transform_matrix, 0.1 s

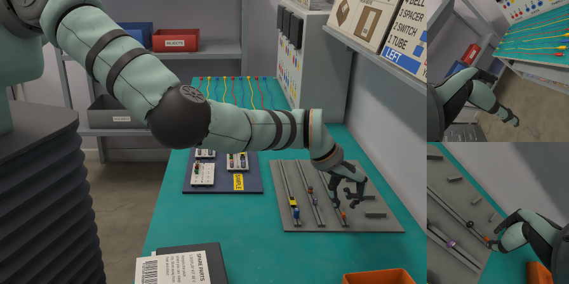R 238 -729 51, 0 0 -100, 35 -94 0, 11, tips 13 23 105, 13 56 105, 6 37 62. L 554 82 255, 0 0 -100, -100 0 0, 81, tips 13 10 103, 18 -89 104, 3 -89 105. Base. Camera -488 -741 511, 83 36 -42, 39 -92 -2
right matrix: 0.936 0.352 -0.001 0.238 0.352 -0.936 0.004 -0.729 0.000 -0.004 -1.000 0.051; gripper: 0.011; thumb: 0.013 0.023 0.105; index: 0.013 0.056 0.105; middle: 0.006 0.037 0.062
left matrix: 0.001 -1.000 -0.003 0.554 -1.000 -0.001 0.002 0.082 -0.002 0.003 -1.000 0.255; gripper: 0.081; thumb: 0.013 0.010 0.103; index: 0.018 -0.089 0.104; middle: 0.003 -0.089 0.105
base: 0.000 0.000 0.000

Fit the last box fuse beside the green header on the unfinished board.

right matrix: 0.935 0.354 0.004 0.238 0.354 -0.935 0.002 -0.729 0.004 0.000 -1.000 0.051; index: 0.012 0.056 0.105
left matrix: 0.001 -1.000 -0.002 0.554 -1.000 -0.001 0.002 0.082 -0.002 0.002 -1.000 0.256
